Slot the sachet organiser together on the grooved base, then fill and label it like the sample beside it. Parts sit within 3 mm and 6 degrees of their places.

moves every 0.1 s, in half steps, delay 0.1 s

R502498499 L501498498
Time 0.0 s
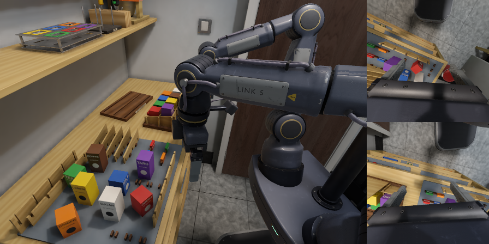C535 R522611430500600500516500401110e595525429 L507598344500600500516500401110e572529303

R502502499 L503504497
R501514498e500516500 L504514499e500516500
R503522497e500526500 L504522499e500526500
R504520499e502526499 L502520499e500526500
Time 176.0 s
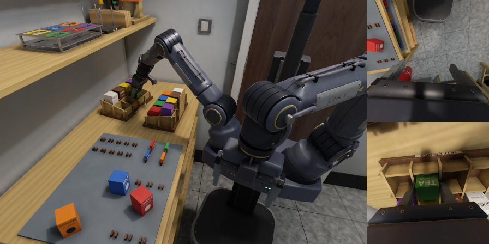C535 R431647530465593513464500407059e486554463 L536602325500600500590500456110e608533354

R501460502
R498442494
R491444482
R478460458500502500510
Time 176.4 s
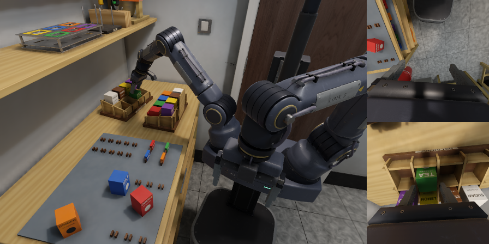C535 R429637528465593514464500407056e488550460 L536602325500600500590500456110e608533354

R463480431500504500507
R455496411500504500500
R454500401500506500500
R458500393500506500500
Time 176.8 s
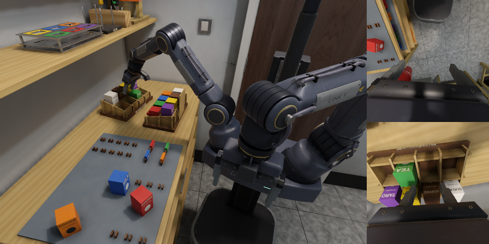C535 R421636512465593515461500408069e489546451 L536602325500600500590500456110e608533354

R464498390500506500496
R471498388500506500500
R479500385500506500500
R487500383498506501500
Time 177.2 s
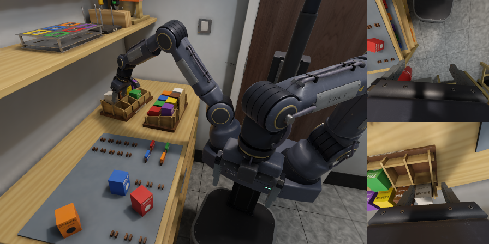C535 R415636488466593517457500410065e491542441 L536602325500600500590500456110e608533354

R494500386498506501500
R502500387500506500500
R510500385500506500500
R518498385500506500497
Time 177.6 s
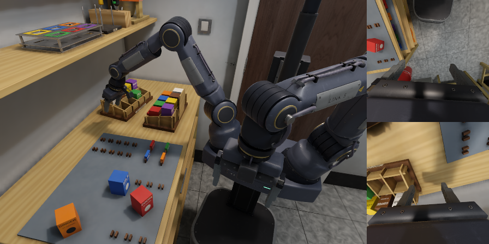C535 R415637465467593518453500412065e495538433 L536602325500600500590500456110e608533354

R524498383498506501500
R529500388498506501500e527484478
R536500389500506500500e528486480
R543500393500506500500
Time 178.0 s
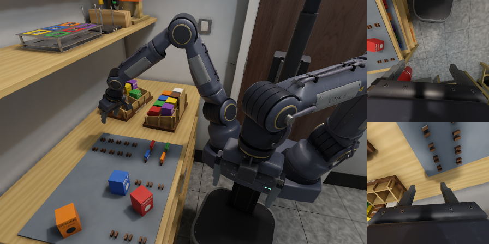C535 R420637441467592519450500413062e502534428 L536602325500600500590500456110e608533354

R548500394500506500500
R551500393498506501500
R554500394498506501500
R559500397499506498500
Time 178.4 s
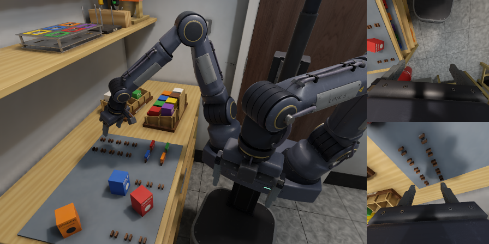C535 R432637416468592520446500416062e507532424 L536602325500600500590500456110e608533354

R559500399499506498500
R562500400500506500500
R564500401500506500500
R564498401500506500500
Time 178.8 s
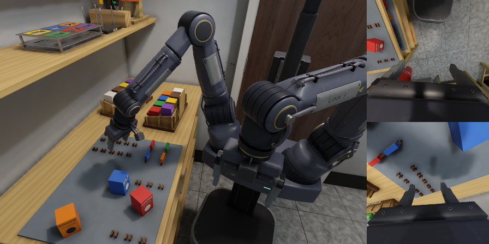C535 R443637398469592522443500418062e511531416 L536602325500600500590500456110e608533354

R564500401498506501500
R564500401498506501500
R565500403500506500500
R565500403499506498500
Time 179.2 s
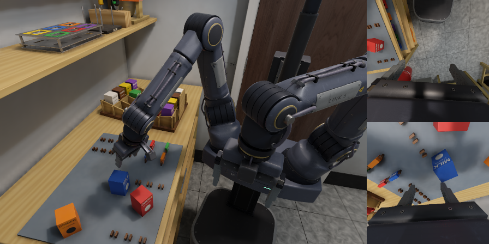C535 R457638375470592523439500421062e516532406 L536602325500600500590500456110e608533354

R564500401499506498500
R558500407500506500500
R550502418498504501500
R540508435498504501500
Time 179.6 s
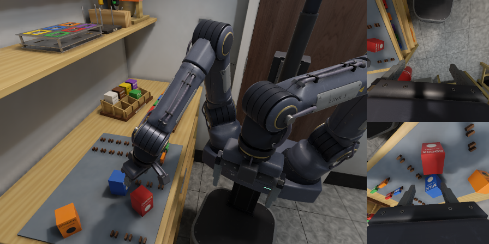C535 R468638359471592524436500423062e521535394 L536602324500600500590500456110e608533355

R524518460
R512518482
R505510495
hold
